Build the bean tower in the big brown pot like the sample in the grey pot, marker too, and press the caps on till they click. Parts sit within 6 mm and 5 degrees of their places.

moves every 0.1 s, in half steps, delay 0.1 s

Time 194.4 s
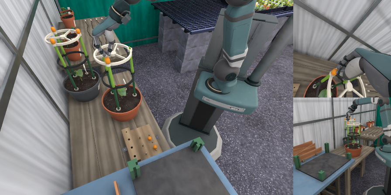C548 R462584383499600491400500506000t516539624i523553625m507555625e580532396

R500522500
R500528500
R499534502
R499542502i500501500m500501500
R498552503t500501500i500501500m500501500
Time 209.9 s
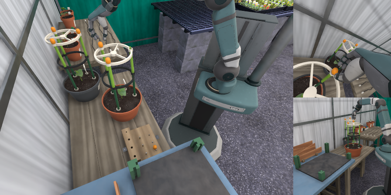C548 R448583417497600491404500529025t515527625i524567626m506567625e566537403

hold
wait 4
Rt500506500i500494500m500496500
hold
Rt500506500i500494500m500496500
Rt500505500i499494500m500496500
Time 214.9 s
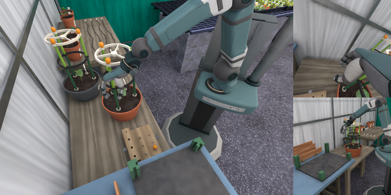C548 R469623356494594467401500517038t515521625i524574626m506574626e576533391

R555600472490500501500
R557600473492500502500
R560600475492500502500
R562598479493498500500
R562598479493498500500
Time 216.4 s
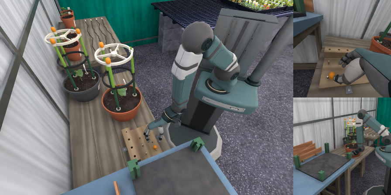C548 R515693340495586450400500509038t515521625i524574626m506574626e544561365

R501532474500494500500
R500524478500494500500
R501512488
R499502497
hold
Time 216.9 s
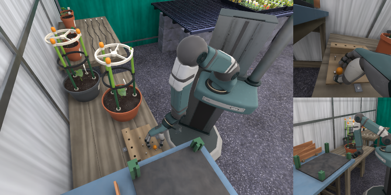C548 R516700335498587450400500504038t515521625i524574626m506574626e541568360

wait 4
Rt500507500i500494500m500494500
hold
Rt500506500i500494500m500494500
Rt500506500i500494500m500494500
Rt500505500i500494500m500494500
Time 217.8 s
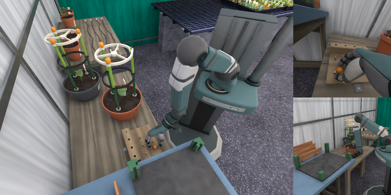C548 R516699335498587450400500504026t515527625i524568626m506568626e541568360

Rt500505500i500494500m500494500
Rt500501500i500494500m500499500
Ri500494499m500500499
Rt500506498i500498499m500496498
Rt501512497i499497499m500494498
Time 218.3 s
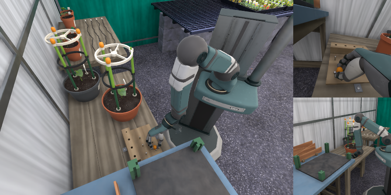C548 R516699335498587450400500504017t515529625i524560626m506563626e541568360

Ri499498499m500495499
Ri499496498
Rt500511497i499495498m500494498
hold
hold
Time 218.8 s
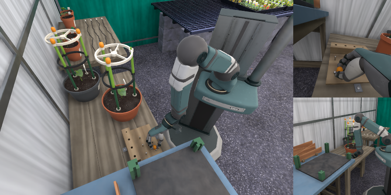C548 R516699335498587450400500504015t516532625i524561625m506562626e541568360

hold
Rt500512497
hold
Rt500512496i499494498m500493497
hold
hold
Rt500513496
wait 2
R503490499t501514496
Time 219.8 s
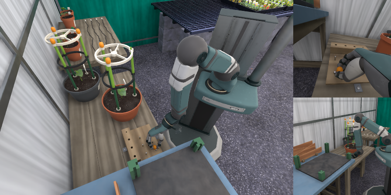C548 R516699335498587450400500504015t516532624i524560625m507562625e541568360

R503474499m499493497
R498462499
R493456500
R486448500500502500500
R476434501500504500500
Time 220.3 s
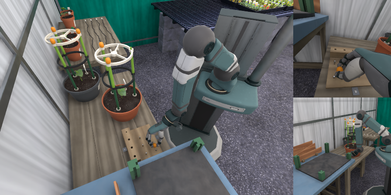C548 R515692335498587450400500505014t516532624i524560625m506562625e545561363

R464418503500506500500
R458404506500506500500
R456398509500508500500
R455398513499508502500
R456398516499508502500
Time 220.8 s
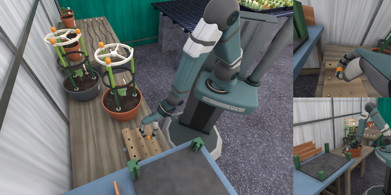C548 R506669336495586450401500510014t516532624i524560625m506562625e560543375

R458396520500508500500
R460398524500508500500
R461398527500510500500
R463400530500510500500
R465398534499510502500
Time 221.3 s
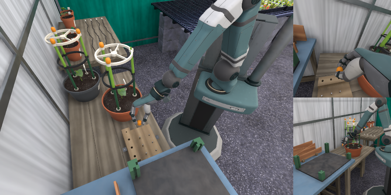C548 R495642342490586450402500518014t516532624i524560625m506562625e580533387

R467398538501510503500
R468400541502510501500
R470402545500512500500
R472404549500514500500
R473406554500514500500
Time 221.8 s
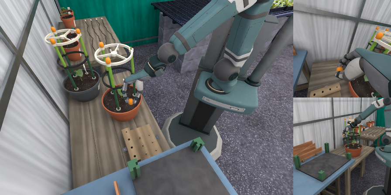C548 R487617352485586451404499528014t516532624i524560625m506562625e595529395

R476406558502514501500
R479408563501514503500
R483412568499516502500
R486418575500518500500
R489422582500518500500t500513496m500492496
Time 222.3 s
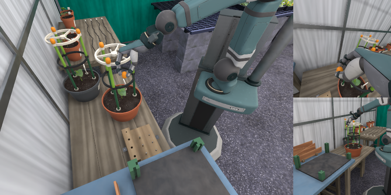C548 R481593367478586453409498540014t516532624i524560625m506562625e604529397

R494428588502520501500
R498434593502520501500
R504446599500522500500
R509458605500524500500
R517476608500526500500
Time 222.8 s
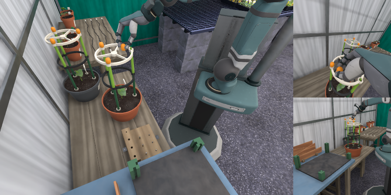C548 R480576390470586458418498557014t516532624i524560625m506561625e610529397

R523496607502526501500
R521520591502522501500
R517540564502516501500
R509548537
R505546518
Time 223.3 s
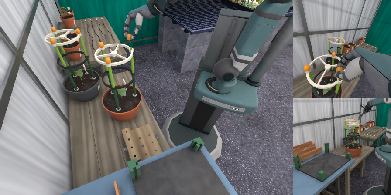C548 R485579411462585465429497570014t516532624i524560625m506561625e614530395

R503534507
hold
hold
hold
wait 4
R500508500
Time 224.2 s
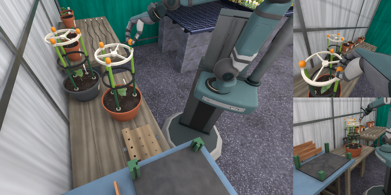C548 R485585412462586465429497571014t516532624i524560625m506561625e614530395

R498516499501498498500
R498520499
R500520500
R502520501
R502520501
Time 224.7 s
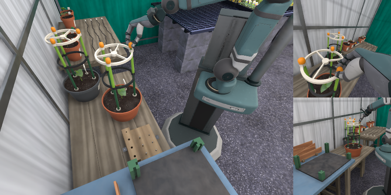C548 R485589412463586466429497570014t516532624i524560625m506561625e613530395

R500514500
hold
R500504500
hold
Rt499510497i499495499m500495498
R500502500t500503499i500498499m500498499
R500500500t500499500i500501500m500501500
R502494501498502499500t500497500i500503500m500503500
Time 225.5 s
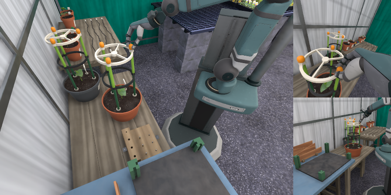C548 R485590412462586466429497570015t516531624i524561625m506562625e612530395

R505488503t500496500i500504500m500504500
R507480504501500498500
R508476506505496496500t500498500i500503500m500501500
R503478502508492491500t499499500m500501500
R499484502511486488500t499500500
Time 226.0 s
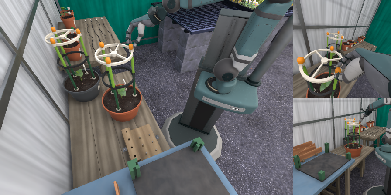C548 R486587413464587466429497570024t516527625i524565625m506566625e614530395

R494492498516480484500m500501501
R493496496518476483500
R493494496520474484500
R493494496519472486500
R493494496521472487500
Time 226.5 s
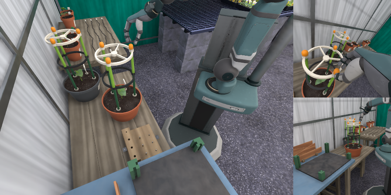C548 R486585413481595474417499556025t515527625i524566625m506567626e609529396

R493496496519472489500
R494496494518472491500
R496498495516476491500
R498498496513482494500
R498498496509486497500
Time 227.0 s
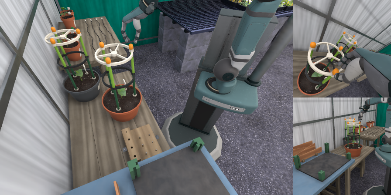C548 R485584412495599488406500534025t515527625i524566625m506567626e603529397

hold
hold
hold
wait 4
Rt500506500i499495500m500494500
hold
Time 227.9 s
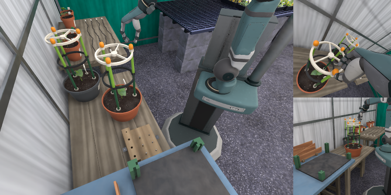C548 R485584412497600492404500528025t515527625i524566625m506567626e603529397

Rt500505500i500495500m500494500
Rt500505500i500495500m500494500
Rt500505500i500495500m500495500
Rt500503500i500497500m500499500
Rt501510496i499495498m500494497
